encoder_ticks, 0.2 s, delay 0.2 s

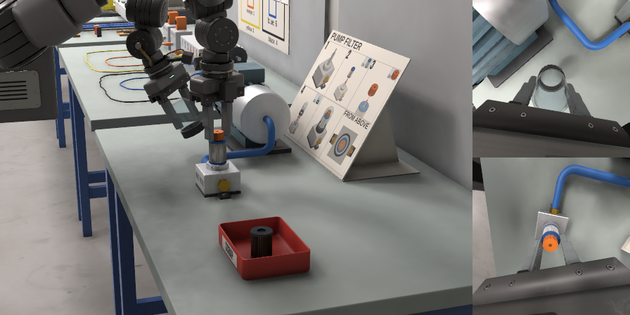R joints 119 8 -127 114 -50 14 -106, 457 -99 128, 0 0 -100, 88 47 0, 36. L joints 105 22 -119 141 -69 -35 157, 433 165 92, 43 -11 -90, -70 -66 -25, 57. Torso joints 746. Base. Camera 138 -1658 596, 21 93 -31, 97 -23 -1
3405,2141,604,3350,1482,2213,841,36,3241,2293,691,3657,1258,1651,3833,57,746,0,0,2048

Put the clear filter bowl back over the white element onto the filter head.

3412,2136,593,3351,1495,2215,707,36,3243,2293,692,3659,1258,1652,3833,48,745,0,0,2048
